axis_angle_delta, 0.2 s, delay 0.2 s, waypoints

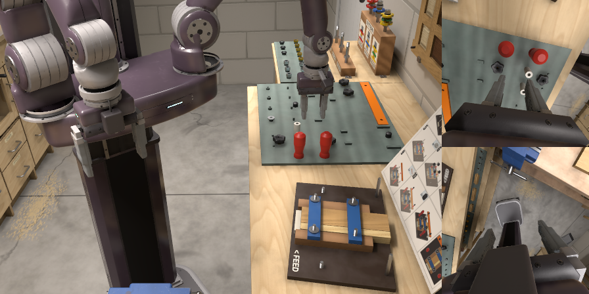R 321 -138 1162, 0 0 -100, 0 -100 0, 94. L 165 500 979, 1 1 -100, -54 -84 -1, 43. Base. Camera 1030 -325 1630, -73 43 -54, 53 85 -4

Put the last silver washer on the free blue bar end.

right position: 0.0 0.0 0.0; rotation: 0.04 -1.00 0.04 0.1
left position: -10.3 0.5 -2.2; rotation: 0.23 0.66 -0.72 1.0
base: 0.0 0.0 -0.1
